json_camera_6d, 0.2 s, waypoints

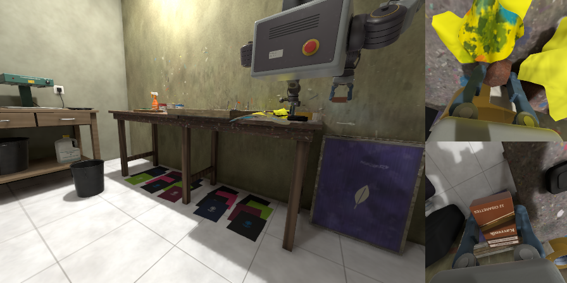R 595 -205 760, -3 98 19, -74 -15 65, 53. L 555 -186 1150, -3 98 20, 16 -19 97, 31. Base. Camera 770, 3 -98 -20
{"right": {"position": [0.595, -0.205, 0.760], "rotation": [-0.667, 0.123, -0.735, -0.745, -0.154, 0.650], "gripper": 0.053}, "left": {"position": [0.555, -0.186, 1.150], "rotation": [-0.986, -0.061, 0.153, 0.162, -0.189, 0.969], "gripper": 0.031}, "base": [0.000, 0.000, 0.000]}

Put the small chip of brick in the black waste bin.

{"right": {"position": [0.595, -0.206, 0.761], "rotation": [-0.667, 0.124, -0.735, -0.745, -0.154, 0.650], "gripper": 0.050}, "left": {"position": [0.554, -0.231, 1.139], "rotation": [-0.988, -0.059, 0.144, 0.153, -0.190, 0.970], "gripper": 0.000}, "base": [0.000, 0.000, 0.000]}
